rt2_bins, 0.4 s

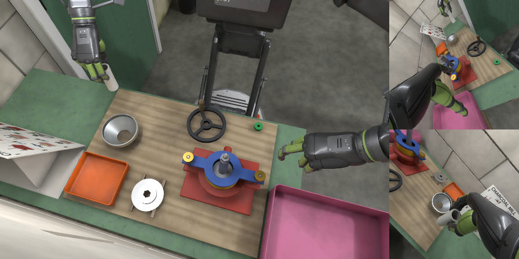R 383 -346 225, 0 1 -100, 96 28 0, 26, tips 15 25 124, 24 67 125, 6 66 125, -10 42 56, -22 42 51. L 512 250 235, -1 1 -100, -5 100 1, 96, tips 15 12 123, 24 -105 125, 6 -106 126, -10 -40 66, -21 -39 59. Base. Camera 778 65 787, -43 -15 -89, -27 96 -3

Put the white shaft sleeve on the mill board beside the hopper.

0 128 125 59 128 127 125 224 128 128 128 128 128 128 128 128 128 128 128 128 128 128 128 128 128 128 128 128 128 0 128 128 128 128 128 128 128 128 128 128 128 128 128 128 128 128 128 128
